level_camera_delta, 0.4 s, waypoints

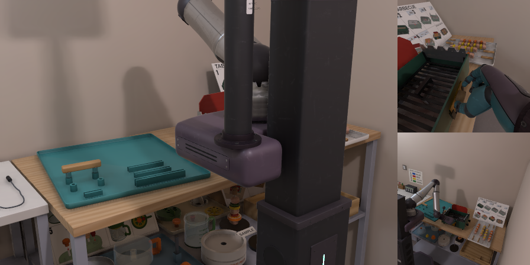R 229 404 1381, -40 77 50, 77 -2 64, 23, tips 15 20 124, 15 73 125, 7 43 74, -10 40 66, -21 39 60. Base. Camera 520, 0 29 96, 100 1 0

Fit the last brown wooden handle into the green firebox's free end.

R505465493500500500501t500499500i500500500m500500499r500500499l500500500 B500500500
